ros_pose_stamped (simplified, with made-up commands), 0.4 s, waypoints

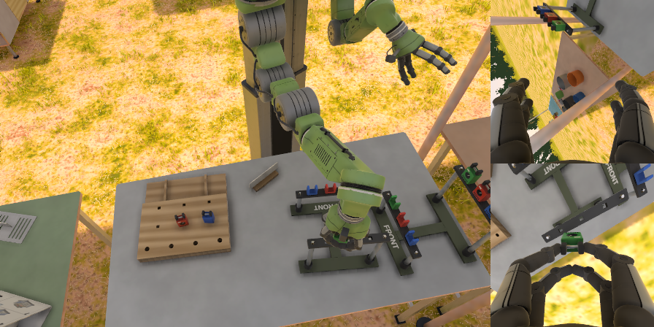R 618 -368 326, 0 0 -100, 86 51 0, 28, tips 18 -22 146, 18 23 146, -18 5 141, -18 -6 141. L 407 195 413, 73 26 -63, -66 3 -75, 126, tips 18 74 147, 18 -74 147, -18 -74 147, -18 74 147. Base. Camera 784 -699 1139, -51 28 -81, 58 81 -9
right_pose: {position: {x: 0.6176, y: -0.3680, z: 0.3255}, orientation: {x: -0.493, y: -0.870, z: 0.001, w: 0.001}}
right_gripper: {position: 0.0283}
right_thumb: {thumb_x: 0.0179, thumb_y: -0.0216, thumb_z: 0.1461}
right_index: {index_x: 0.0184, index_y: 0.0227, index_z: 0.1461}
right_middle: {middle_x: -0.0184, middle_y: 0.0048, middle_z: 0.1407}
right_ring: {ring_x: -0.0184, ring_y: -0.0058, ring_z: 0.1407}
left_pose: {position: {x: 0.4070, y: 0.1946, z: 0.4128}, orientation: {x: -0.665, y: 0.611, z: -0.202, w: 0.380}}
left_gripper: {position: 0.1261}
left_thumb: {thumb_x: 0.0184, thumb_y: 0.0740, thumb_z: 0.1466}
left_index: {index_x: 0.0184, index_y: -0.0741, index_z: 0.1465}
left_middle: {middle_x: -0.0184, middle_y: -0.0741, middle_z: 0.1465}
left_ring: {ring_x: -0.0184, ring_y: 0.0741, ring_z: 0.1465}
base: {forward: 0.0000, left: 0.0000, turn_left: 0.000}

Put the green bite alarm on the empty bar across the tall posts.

right_pose: {position: {x: 0.6544, y: -0.2823, z: 0.3194}, orientation: {x: -0.312, y: -0.950, z: -0.001, w: 0.001}}
right_gripper: {position: 0.0143}
right_thumb: {thumb_x: 0.0178, thumb_y: 0.0019, thumb_z: 0.1367}
right_index: {index_x: 0.0214, index_y: -0.0128, index_z: 0.1291}
right_middle: {middle_x: -0.0184, middle_y: -0.0091, middle_z: 0.1335}
right_ring: {ring_x: -0.0184, ring_y: 0.0078, ring_z: 0.1327}
left_pose: {position: {x: 0.4072, y: 0.1952, z: 0.4126}, orientation: {x: -0.665, y: 0.611, z: -0.202, w: 0.380}}
base: {forward: -0.0005, left: 0.0003, turn_left: 0.000}
